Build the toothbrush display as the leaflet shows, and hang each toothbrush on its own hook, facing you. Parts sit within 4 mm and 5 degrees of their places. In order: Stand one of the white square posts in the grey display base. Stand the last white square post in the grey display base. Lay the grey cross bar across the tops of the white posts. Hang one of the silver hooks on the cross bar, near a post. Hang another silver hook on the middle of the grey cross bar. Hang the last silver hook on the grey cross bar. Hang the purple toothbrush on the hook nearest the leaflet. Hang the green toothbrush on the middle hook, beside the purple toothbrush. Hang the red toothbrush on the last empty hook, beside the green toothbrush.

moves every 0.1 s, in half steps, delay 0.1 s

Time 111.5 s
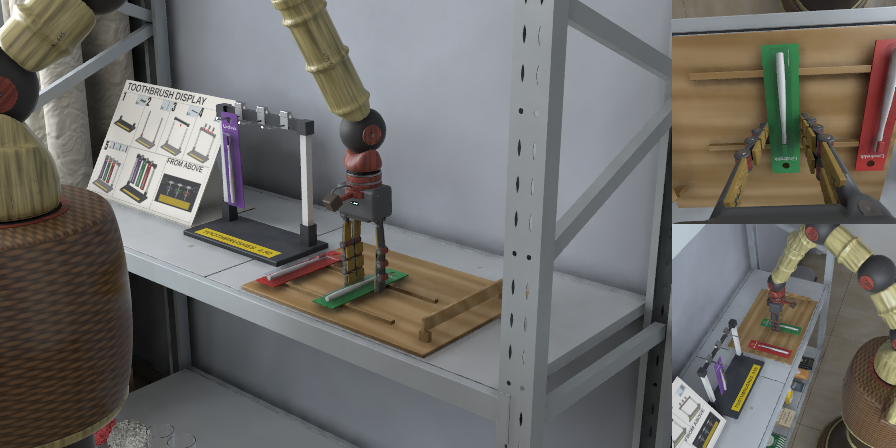C519 R509670667501600500427501569050e456511644

R465398505509502483500
R439404513512502475500
R422426519512502474500
R435456516511500481500
R462478510508500489500
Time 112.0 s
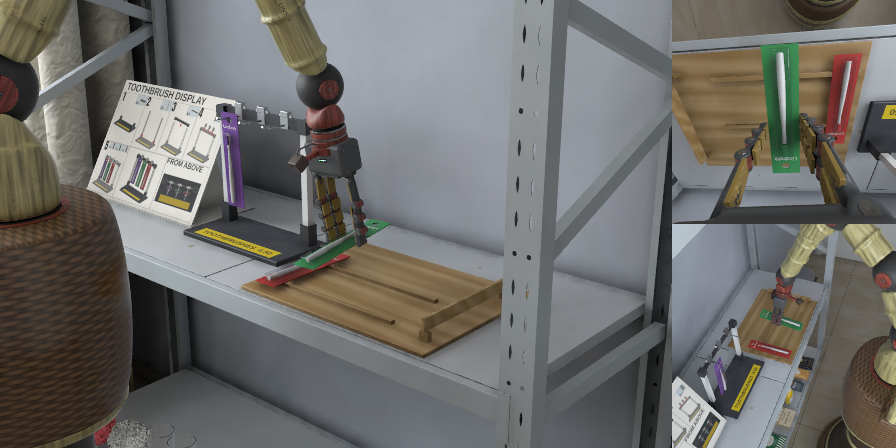C519 R498648669517598508429507570050e438489640

R479492505505500495500
R481492503505500495500
R475490502505500495500
R473486504505500495500
R473488504505498495500
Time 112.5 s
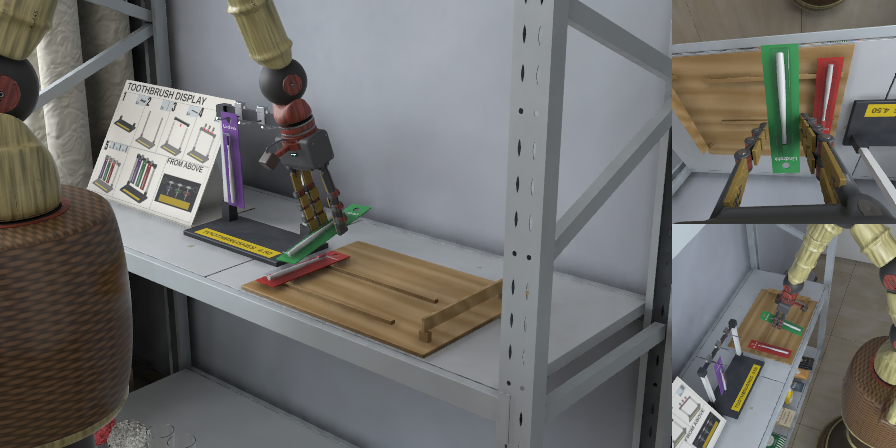C519 R491644671525596513430509570050e431484639

R479486505505498495500
R477490505505500495500
R471486508507500493500
R460486508509498491500
R456484510510498489500
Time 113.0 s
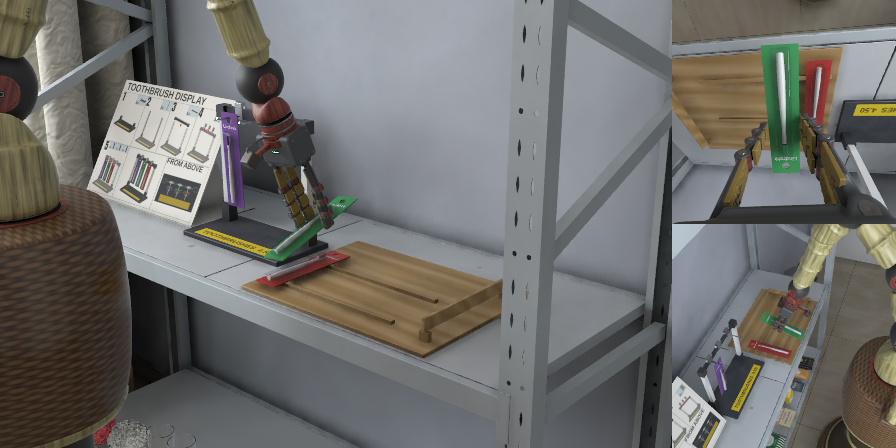C519 R484642672530594517430510570050e425482639

R456482510510498487500
R456482512510498487500
R438478519517496484500
R422472533524494477500
R412472545528496474500
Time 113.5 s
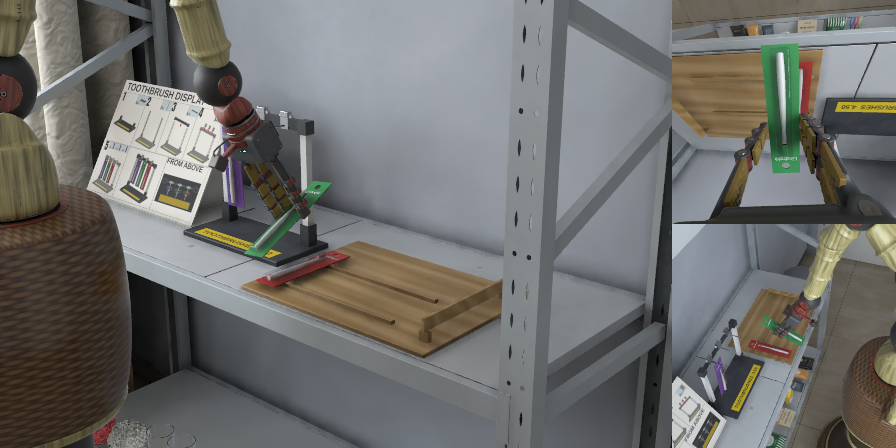C519 R473638676541587527430511570050e416478638

R415474554530500474500
R426478562532500476500
R437482567532496476500
R449488573532494475500
R456492576532494475500
